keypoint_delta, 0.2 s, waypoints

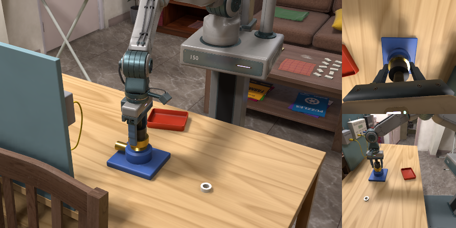R -85 692 1073, -1 100 1, -35 0 -94, 58. Base. Camera 787, 1 50 87, 100 -1 0

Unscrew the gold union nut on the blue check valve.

R500502501467499493535499504 B500500500
